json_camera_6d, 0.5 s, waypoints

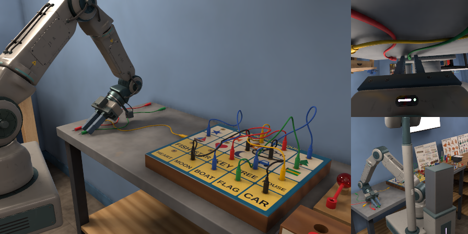R -297 40 1025, -59 73 -34, 69 25 -68, 24. Base. Camera 1222, 0 -94 -34
{"arm": {"position": [-0.297, 0.040, 1.025], "rotation": [0.410, 0.635, 0.655, 0.694, 0.249, -0.676], "gripper": 0.024}, "base": [0.000, 0.000, 0.000]}

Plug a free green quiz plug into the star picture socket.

{"arm": {"position": [-0.297, 0.037, 1.025], "rotation": [0.410, 0.634, 0.655, 0.694, 0.249, -0.675], "gripper": 0.000}, "base": [0.000, 0.000, 0.000]}
